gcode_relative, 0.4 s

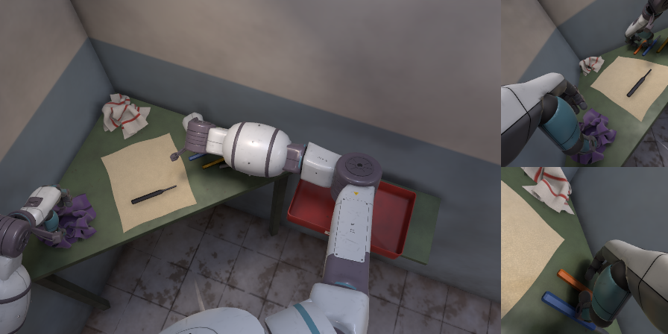R 833 -205 4, 0 -21 -98, 100 2 -1, 13, tips 23 35 133, 26 82 135, 9 54 92. L 652 241 184, 0 0 -100, -94 34 0, 60, tips 21 -18 153, 30 -98 155, 6 -99 154. Base. Camera 111 -87 1286, 40 -16 -90, -38 -92 0

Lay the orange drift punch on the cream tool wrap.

T1 G91 G1 X3.8 Y1.7 Z4.9 A0.0 B0.0 C0.0 S9.7
T1 M100 (thumb) -1.2 1.6 -1.4
T1 M100 (index) 0.0 -2.7 -1.0
